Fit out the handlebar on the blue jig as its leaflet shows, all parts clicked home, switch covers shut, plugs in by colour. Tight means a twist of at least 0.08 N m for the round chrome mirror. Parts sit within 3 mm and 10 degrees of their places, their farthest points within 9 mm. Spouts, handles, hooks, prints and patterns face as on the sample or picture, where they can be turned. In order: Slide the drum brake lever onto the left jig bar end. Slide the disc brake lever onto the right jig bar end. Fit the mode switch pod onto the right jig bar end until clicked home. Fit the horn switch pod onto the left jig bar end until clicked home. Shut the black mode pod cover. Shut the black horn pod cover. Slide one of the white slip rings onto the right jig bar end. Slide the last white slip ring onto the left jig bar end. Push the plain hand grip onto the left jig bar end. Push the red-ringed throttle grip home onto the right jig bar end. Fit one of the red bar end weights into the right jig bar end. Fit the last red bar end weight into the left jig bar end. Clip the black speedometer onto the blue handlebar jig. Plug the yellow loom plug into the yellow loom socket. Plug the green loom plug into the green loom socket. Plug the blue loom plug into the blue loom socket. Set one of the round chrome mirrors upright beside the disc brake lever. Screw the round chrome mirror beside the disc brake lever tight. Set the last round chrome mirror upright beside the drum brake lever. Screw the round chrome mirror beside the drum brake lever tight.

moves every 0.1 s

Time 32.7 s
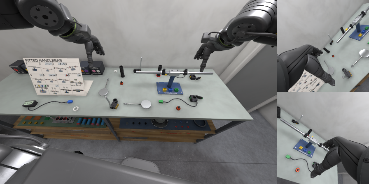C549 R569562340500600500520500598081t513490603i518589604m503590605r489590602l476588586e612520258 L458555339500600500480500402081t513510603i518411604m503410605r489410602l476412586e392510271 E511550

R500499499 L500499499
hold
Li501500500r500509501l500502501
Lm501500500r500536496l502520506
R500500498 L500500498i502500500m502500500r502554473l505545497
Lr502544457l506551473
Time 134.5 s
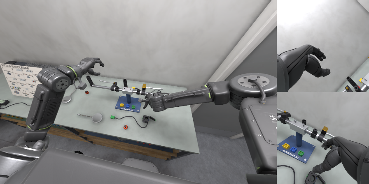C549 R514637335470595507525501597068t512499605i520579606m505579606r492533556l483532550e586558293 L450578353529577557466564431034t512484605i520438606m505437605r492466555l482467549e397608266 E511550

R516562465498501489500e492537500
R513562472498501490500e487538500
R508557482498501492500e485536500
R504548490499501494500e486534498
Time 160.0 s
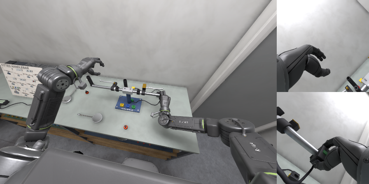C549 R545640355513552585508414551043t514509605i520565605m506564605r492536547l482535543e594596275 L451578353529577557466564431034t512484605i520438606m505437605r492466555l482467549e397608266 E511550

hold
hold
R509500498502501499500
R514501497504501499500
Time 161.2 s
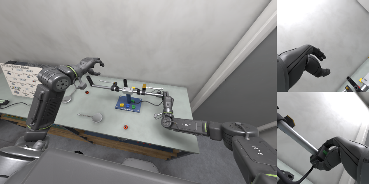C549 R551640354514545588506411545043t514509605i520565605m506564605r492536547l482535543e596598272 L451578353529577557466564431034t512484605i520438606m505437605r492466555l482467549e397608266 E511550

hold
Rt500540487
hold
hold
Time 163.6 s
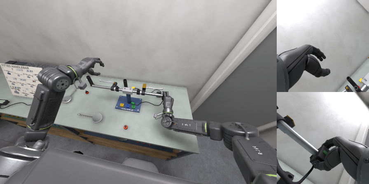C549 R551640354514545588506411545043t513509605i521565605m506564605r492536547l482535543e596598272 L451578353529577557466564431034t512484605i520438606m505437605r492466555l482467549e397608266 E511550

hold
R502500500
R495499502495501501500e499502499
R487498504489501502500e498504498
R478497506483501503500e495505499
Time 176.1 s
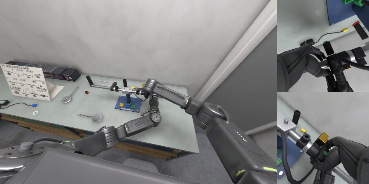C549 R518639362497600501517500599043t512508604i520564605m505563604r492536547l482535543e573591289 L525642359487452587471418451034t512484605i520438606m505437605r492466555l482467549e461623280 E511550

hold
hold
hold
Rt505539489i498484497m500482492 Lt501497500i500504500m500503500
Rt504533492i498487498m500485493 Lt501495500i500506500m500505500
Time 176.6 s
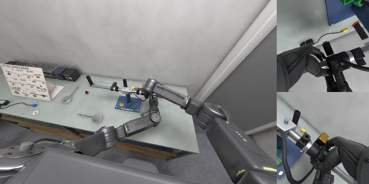C549 R518639362497600501517500599043t512508604i519564605m505563604r492536547l482535543e573591289 L525642360487452587471418451031t512483605i520440606m505439605r492466555l482467549e461624280 E511550

Rt504529494i499489499m500487495 Lt500495500m500505500
Rt504526495i500490499m500489496 Lt500498500
Rt504524496i500491499m500490497 Lt500495499i500504499m500503499l501500500
Rt504523497i500492499m500490497 Lt500499500i500501500m500502500l501500501
Rt504522497m500491497 L498499500t500497499i500503499m500502499
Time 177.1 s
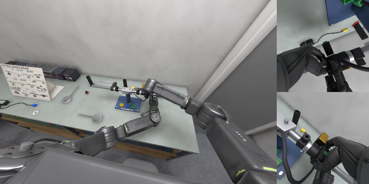C549 R518639362497600501517500598044t512508604i519564606m505564604r492536547l482535543e573591289 L525642360487452587471418451021t513478604i520445605m505443605r492466555l482467550e461624280 E511550

Rt504521497 L495499500t501492498i500505499m500504499r500500499l500499499
Rt504520498i499493499 L492499501t501486497i499507498m500506498r500500497l500500498
Rm500492498 L489500501t501487497m500506498
L487500502i499507498m500506498l501500498
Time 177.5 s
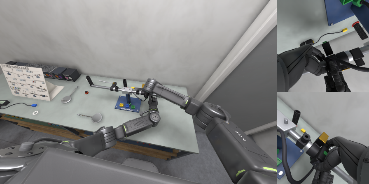C549 R517639362497600501517500599044t513507604i519564606m506564605r492536547l482535543e572591289 L523642360487452587470418451018t511476604i519446605m505444605r492466553l482467548e459624279 E511550

R496500500 L485500502t503492498i500506499m500505499r500500498l501500498
L484499503t504495499i501505499m500503499r500500498
Rt503519498 L482499504t503499500i502503500m500502500r500500498l500500498
L482500504500498500500t503502501i502502500m500501500r499499499
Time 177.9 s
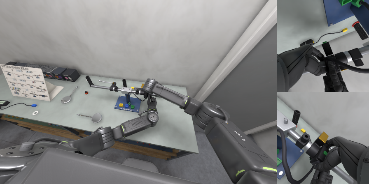C549 R516640363496600501517500599044t513508605i519564606m506564605r492536547l482535543e570591290 L521642360488453587469418451019t510476604i517445606m505443606r492466551l483467546e455624279 E511550

L482500504r499499501l500499501
Rt502519498 Lr500500502l500500502
hold
Lr500500502l500500502
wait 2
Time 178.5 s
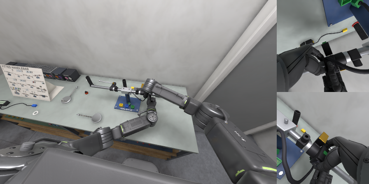C549 R515640363496600501517500599044t513508605i519564606m506564605r492536547l482535543e569591290 L520642360489453587469418452019t508475604i516444606m505442606r492466553l482467548e454625279 E511550

Rt501510500i500496500m499495499 L494500503t503501500i502502499m500501499
Rt500501500i500499500m500499500 L502501499t501500500i501500500m500501500r500500499l500500499
R496499500t500499500i500501500m500501500 L504508486t500501500i500499500m500499500e515500496
R496499500t501499500i500502500m500502500 L504515473t500502500i500498500m500498500e509504489
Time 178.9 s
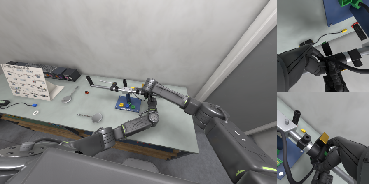C549 R517640363497600501518500598047t512505605i519565606m506565605r492536547l482535543e571591290 L522642359487453587470418451021t508476604i516444606m505442606r492466553l482467548e458624279 E511550

Rt502499500i500503500m500503500 L503519465t500502500i499497500m500497500e504506485
Rt502499500i501504500m500503500 L503516468t501506500i501494500m500495500r500500501l500500501
Rt501494500i501513500m500509500r500499502l500499502 L500511479t503506501i501494500r500500502
R497497499t500493500i502516499m500511500r500499503l500499504 Lt504505500i503496500m500498499
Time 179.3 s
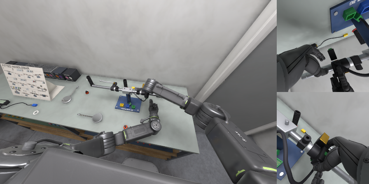C549 R517640363497600501518500598054t513503605i519569606m506569605r492536548l482534543e572592289 L524648349487453587470418451031t509481604i516439605m505437606r492466553l482467548e459626274 E511550

R498482500t499497500i502515498e505485506 L498502496t503503500i503499500m500500499r500500502l500500501
R499467499i502510498m499504500r500499505e509471512
R500458499l501499503e512460514
R500459498t500501500r500499504e510458513 Li501500500
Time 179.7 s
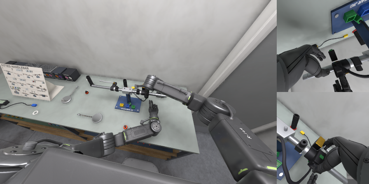C549 R517632362497600501518500598069t513499605i520584604m505578605r492534553l482533547e575584292 L524648348487453587471418451034t512484604i519438606m505437605r492466555l482467549e459627273 E511550

R500471498t500501500i501500500e506469509 Lt501500500l501500501
Ri500495501l500500501
Ri499494501r500500501l500500501
Ri499495501
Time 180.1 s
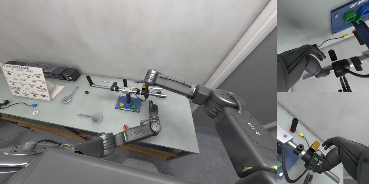C549 R518625362497600501518500598067t513500605i521581605m505578605r492533555l482533549e577577294 L524649348487453587471418451034t513484604i520438606m505437605r492466555l482467550e460627273 E511550

hold
R500499499
Ri500499500
L500499499
L501499499
hold
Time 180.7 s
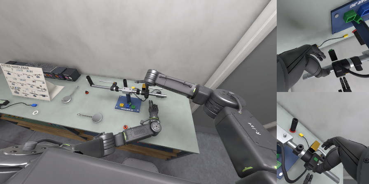C549 R518624362497600501518500598065t513500605i520578605m505578605r492534555l482533550e577576294 L524648348487453587471418451034t513484604i520438606m505437605r492466555l482467550e460627273 E511550

hold
hold
R513491492503499500500e519488496 L506498484501500500500t500503500i500497500m500497500
R526482484507498500500e537475491 L508497472503501501500t500509500i500491500m500492500
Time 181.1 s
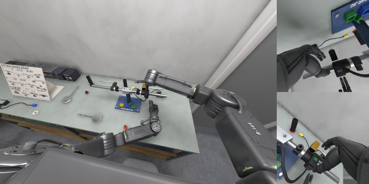C549 R518624362497600501517499598065t513500605i520578605m505578605r492534555l482533550e578576294 L525648347486452587471418451035t513484604i520437606m505436605r492466555l482467550e460627272 E511550

R541474477511496499500e553467483 L490493476509503503500t500514500i500486500m500487500
R549469472513496499500e558472474 L465488490514505506500t500512500i500488500m500489500
R553467470513496499500e560479465 L443485505518507508500
R552466470513496499500e559485458 L434482511520508509500e433495504
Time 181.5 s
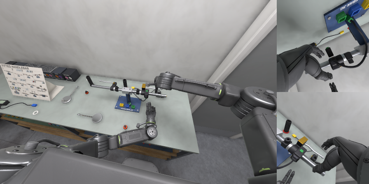C549 R533615355497599516513485598065t513500605i520578605m505578605r492534555l482533550e596566286 L516645342493441581472423442062t513498604i520423606m505423605r492466555l482467550e448628272 E511550

R552467470514495498500e556487452 L433480509521509509500e432491503
R553466470514495498500e553488446 L436478502521510510500e433485503
R554466469514496498500e549492440 L441476494520511511500e434479505
R555466470514496499500 L446475489519511512500e437474505
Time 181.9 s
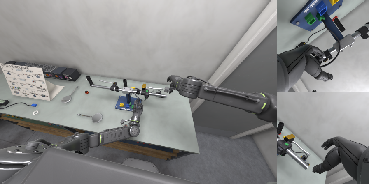C549 R551603345498595531507469595065t513500605i520578605m505578605r492534555l482533550e615562268 L496638343509425565472435429063t513498604i520422606m505423605r492466555l482467550e426624273 E511550

R555467470514496499500 L450473486519512512500
R555467470514496498500 L453472485518512512500
R554467470514496498500 L456472484518512513500
R553467471515496498500 L459472484517512514500
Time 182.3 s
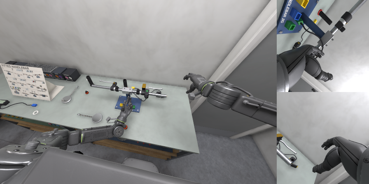C549 R569592336498589546502454589065t513500605i520578605m505578605r492534555l482533550e626560244 L481628339528416546470447421063t513498604i520422606m505423605r492466556l482467550e407614274 E511550

R553467471515495499500 L463472484517512515500
R552468472514496499500 L466472484517511515500
R545473475512496499500 L468473483516511515500
R536478480509497499500 L470474484516511516500
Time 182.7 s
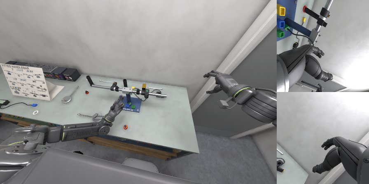C549 R586581327496580560497440580065t513500605i520578605m505578605r492534555l482533550e628556218 L470619333547416525467457416063t513498604i520422606m505423605r492466555l482467550e393600275 E511550

R522487488506498499500 L472475484515510517500
R510493494 L474476485515510517500
L476478485515509517500
R500499499 L477480485515509518500
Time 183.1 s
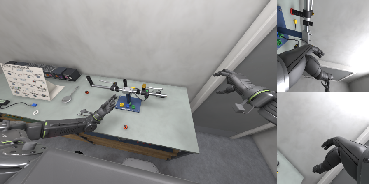C549 R592578325496577564495436577065t513500605i520578605m505578605r492534555l482533550e628555211 L462612328565424504465465413063t513498604i520422606m505423605r492466555l482467550e384587273 E511550

L478481485514508518500
L478482485514508519500
L479484485513508519500
L479486486513507519500
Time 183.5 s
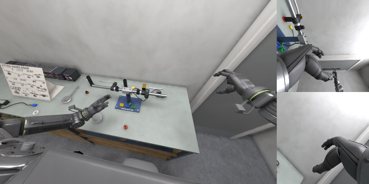C549 R592578324496577564495436577065t513500605i520578605m505578605r492534555l482533550e628555211 L455606322580441487464471411063t513498604i520422606m505423605r492466555l482467550e378573270 E511550

L480487487513507519500
L480488488513506520500
L480489488513506520500
L479490488513505520500
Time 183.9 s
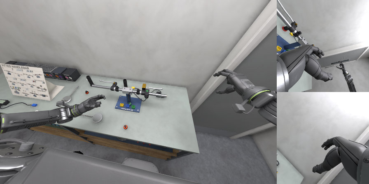C549 R592578324496577564495436577065t513500605i520578605m505578605r492534555l482533550e628555211 L449603318589463473463476410063t513498604i520422606m505423605r492466555l482467550e375561266 E511550

L478490489513505520500
L477491490512505521500
L476492491512504521500
L476493491512504521500
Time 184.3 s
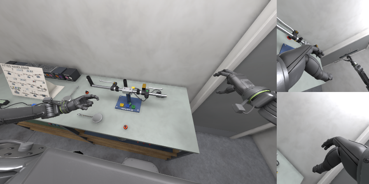C549 R592578324496577564495436577065t513500605i520578605m505578605r492534555l482533550e628555211 L441601315593490465464481409063t513498604i520422606m505423605r492466555l482467550e374550261 E511550

L475493492512503521500
L475493492511503522500e502471481
L474493493511502522500
L473493493511502522500
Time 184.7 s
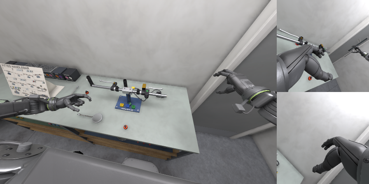C549 R592578325496577564495436577065t513500605i520578605m505578605r492534555l482533550e628555211 L433600313591518462465484408063t513498604i520422606m505423605r492466555l482467550e374540255 E511550

L472493493511502522500
L472493493511501522500
L471491492510501522500
L470490492510501522500
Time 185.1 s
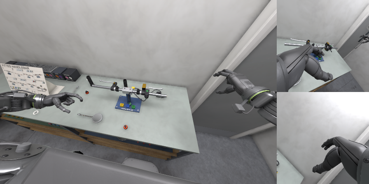C549 R592578325496577564495436577065t513500605i520578605m505578605r492534555l482533550e628555211 L423599311582545465467488406063t513498604i520422606m505423605r492466555l482467550e377530249 E511550

L469489492510501522500
L468489493510500522500
L467487493510500522500e514475478
L466486493510499523500e514478476
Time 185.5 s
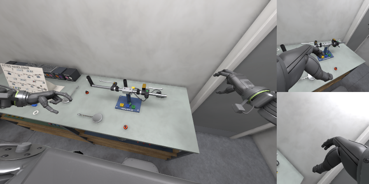C549 R592578325496577564495436577065t513500605i520578605m505578605r492534555l482533550e628555211 L411596309568568472470491405063t513498604i520422606m505423605r492466555l482467550e381520242 E511550

L466485493509499523500e515479477
L465485493509499523500
L464485493509499522500
L464485493509499523500
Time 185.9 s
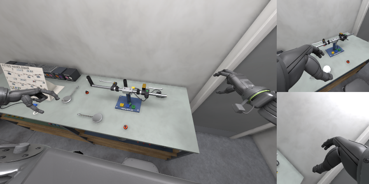C549 R592578325496577564496436577065t513500605i520578605m505578605r492534555l482533550e628555211 L399592308547586481473494404063t513498604i520422606m505423605r492466555l482467550e386513235 E511550

L464485493509498523500
L466486493509498522500
L470488494508499519500
L476490495506499515500
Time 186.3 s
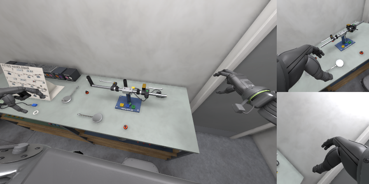C549 R592578325496577564496436577065t513500605i520578605m505578605r492534555l482533550e628555211 L387587307525597492476498403063t513498604i520422606m505423605r492466555l482467550e391508229 E511550

L485494497504499510500
hold
L498499499
hold
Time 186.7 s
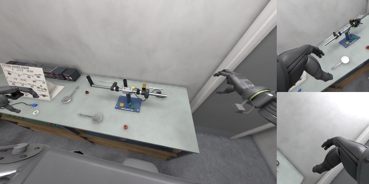C549 R592578325496577564495436577065t513500605i520578605m505578605r492534555l482533550e628555211 L382586306516599496476500403063t513498604i520422606m505423605r492466555l482467550e393507227 E511550

hold
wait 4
L501500500 B499500497
B498500489
B496500478
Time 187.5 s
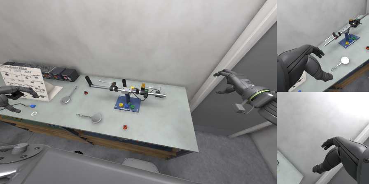C549 R592578325496577564495436577065t513500605i520578605m505578605r492534555l482533550e628555212 L383586306516599496476499403063t513498604i520422606m505423605r492466555l482467550e393507226 E511550

B493500466
B491501455
L500499497 B489501446
B487501438
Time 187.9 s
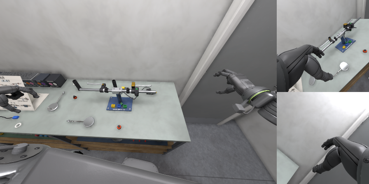C549 R592578324496577564495436577065t513500605i520578605m505578605r492534555l482533550e628555215 L383586306516599496476499403063t513498604i520422606m505423605r492466555l482467550e393507225 E511550

B485501431
B485502425
B484502422
B484502421
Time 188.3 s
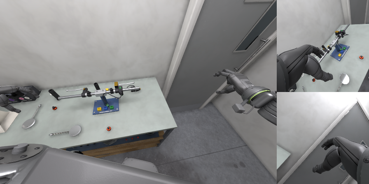C549 R592578325496577564496436577065t513500605i520578605m505578605r492534555l482533550e628555216 L383586306516599495476499403063t513498604i520422606m505423605r492466555l482467550e392507225 E511550

B484501421
B485501423
B485501427
B486502432
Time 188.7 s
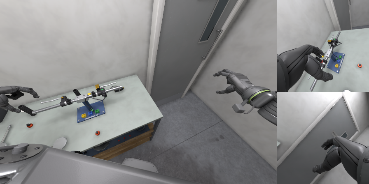C549 R592578325496577564496436577065t513500605i520578605m505578605r492534555l482533550e628555215 L383586306516599495476499403063t513498604i520422606m505423605r492466555l482467550e392507225 E511550

B487501439
B489501448
B492501458
B494501469
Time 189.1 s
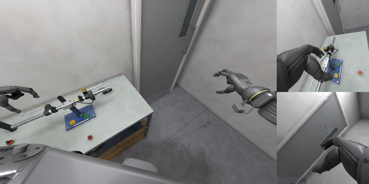C549 R592578325496577564495436577065t513500605i520578605m505578605r492534555l482533550e628555214 L383586307516599496476500403063t513498604i520422606m505423605r492466555l482467550e393507227 E511550

B496500481
B498500491
B500501493
B500503485
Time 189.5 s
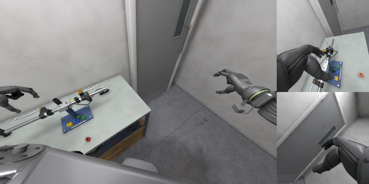C549 R592578325496577564496436577065t513500605i520578605m505578605r492534555l482533550e628555212 L383586306516599496476500403063t513498604i520422606m505423605r492466555l482467550e393507227 E511550

B500506473
B500508461
B501510451
B501512442
